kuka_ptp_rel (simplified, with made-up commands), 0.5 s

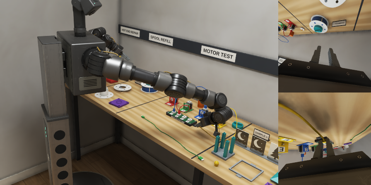R joints 77 31 -125 24 -44 80 16, 619 -381 849, -3 75 -66, -100 -5 0, 12. L joints 28 76 -14 131 -64 -23 111, 508 406 1044, 74 -20 -64, 26 97 0, 26. Torso joints 744. Base. Camera -328 -1478 1615, 42 83 -38, 90 -44 3

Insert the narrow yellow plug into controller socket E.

R: PTP_REL {A1 2.53, A2 1.64, A3 2.89, A4 4.65, A5 -6.65, A6 -5.47, A7 -6.64}
R: GRIP(0.0)
L: PTP_REL {A1 -0.12, A2 0.25, A3 0.15, A4 0.13, A5 0.12, A6 0.14, A7 0.13}
SET_torso({t1 -0.8})
